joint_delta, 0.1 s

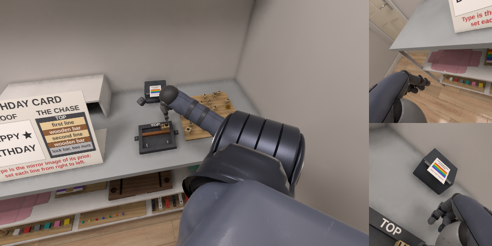R joints -5 40 14 105 15 -80 47, 451 -525 68, 0 0 -100, 66 -76 0, 21, tips 15 22 124, 15 72 125, 6 43 72, -10 41 63, -21 39 57. L joints 57 46 -70 95 38 -62 54, 611 228 99, 0 0 -100, -100 0 0, 96, tips 15 12 123, 21 -106 124, 4 -106 125, -13 -107 122, -28 -104 102. Torso joints 794. Base. Head -60 48. Camera 89 -68 654, 33 -58 -75, -87 -50 0

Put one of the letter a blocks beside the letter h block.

R492542548439567548437501t500500500i500500500m500500502r500500502l500500502 L500501500500500500500500 B500500500 E500500
